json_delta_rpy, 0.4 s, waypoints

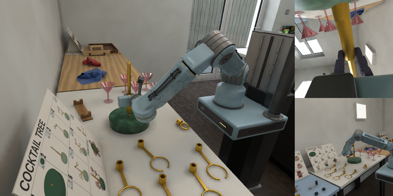R 599 -25 147, -1 -99 -16, 100 -1 0, 25. Camera 797 760 524, -30 -85 -43, -95 31 3

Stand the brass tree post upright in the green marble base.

{"arm": {"position": {"x": -1.6, "y": 0.6, "z": -14.0}, "rotation": {"roll": -0.2, "pitch": -0.1, "yaw": -0.1}, "grip": 0.01}}
